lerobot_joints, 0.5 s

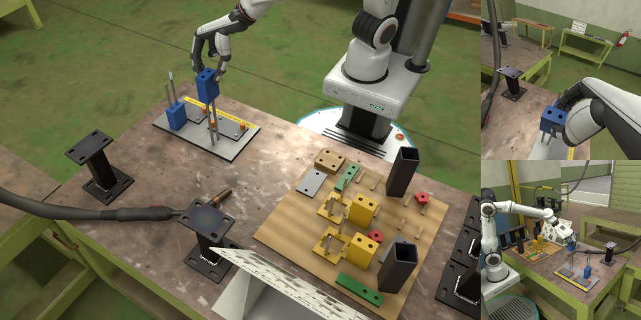R joints 24 0 110 -52 50 82, 574 -312 297, 35 1 -94, 1 -100 -1, 30, tips 21 40 177, 34 91 178, 9 91 178, -14 61 79, -31 60 72. Torso joints 341. Base. Camera 1274 324 981, -52 -40 -76, -57 82 -5
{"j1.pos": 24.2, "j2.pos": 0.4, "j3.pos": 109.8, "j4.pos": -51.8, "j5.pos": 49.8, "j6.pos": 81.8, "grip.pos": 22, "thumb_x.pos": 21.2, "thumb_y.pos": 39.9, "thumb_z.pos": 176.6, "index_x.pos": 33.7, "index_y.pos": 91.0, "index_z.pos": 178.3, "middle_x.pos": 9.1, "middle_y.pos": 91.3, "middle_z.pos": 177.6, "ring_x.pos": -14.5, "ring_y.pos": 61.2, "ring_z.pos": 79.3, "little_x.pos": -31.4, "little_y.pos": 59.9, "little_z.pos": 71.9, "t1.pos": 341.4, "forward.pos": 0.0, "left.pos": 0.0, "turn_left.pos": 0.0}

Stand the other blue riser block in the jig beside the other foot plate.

{"j1.pos": 24.2, "j2.pos": 0.6, "j3.pos": 110.5, "j4.pos": -52.1, "j5.pos": 48.9, "j6.pos": 83.0, "grip.pos": 11, "thumb_x.pos": 24.1, "thumb_y.pos": 68.8, "thumb_z.pos": 167.7, "index_x.pos": 31.6, "index_y.pos": 75.6, "index_z.pos": 173.4, "middle_x.pos": 8.7, "middle_y.pos": 78.8, "middle_z.pos": 172.8, "ring_x.pos": -15.0, "ring_y.pos": 61.1, "ring_z.pos": 78.6, "little_x.pos": -30.6, "little_y.pos": 59.5, "little_z.pos": 72.3, "t1.pos": 341.5, "forward.pos": 0.0, "left.pos": 0.0, "turn_left.pos": 0.0}
